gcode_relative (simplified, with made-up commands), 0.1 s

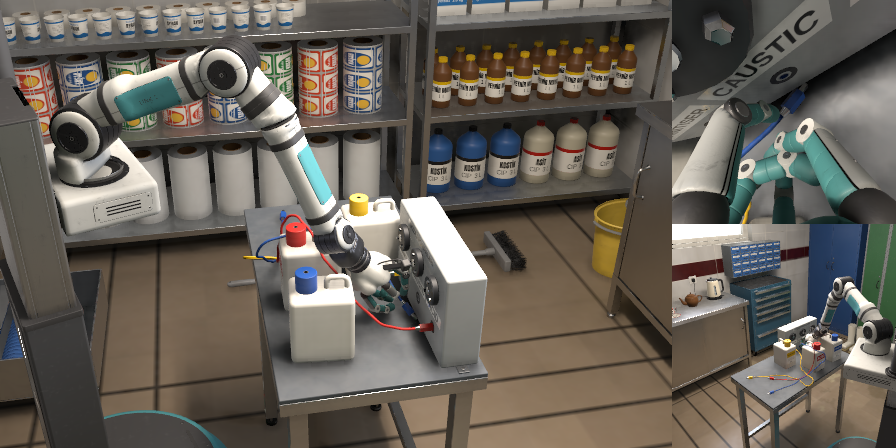R 605 -357 49, 60 -4 -80, -76 26 -59, 23, tips 0 -22 146, -15 3 116, 13 18 147, -8 11 147, 21 8 90. Base. Camera -238 -1560 1071, 43 75 -49, 87 -50 -1

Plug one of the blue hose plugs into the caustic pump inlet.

G91 G1 X0.0 Y0.0 Z0.0 A0.0 B0.0 C0.0 S22.3
